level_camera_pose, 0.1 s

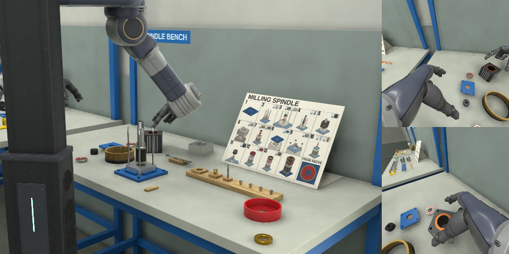R -148 409 1873, -67 74 -1, -1 0 100, 96, tips 15 -12 123, 24 104 125, 6 106 126, -10 40 66, -21 39 60. L -483 311 1837, 50 86 -8, -19 2 -98, 96, tips 15 12 123, 24 -105 124, 6 -106 125, -10 -40 67, -21 -39 59. Base. Camera 1382, 0 22 98, 100 -1 0
R463602718433574499499500600096t500500500i500500500m500500500r500500500l500500500 L379578709550586492481502402096t500500500i500500500m500500500r500500500l500500500 B500500500

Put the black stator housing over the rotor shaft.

R467604719429571499498500600096t500500501i500502500 L391582711554584494485503401096
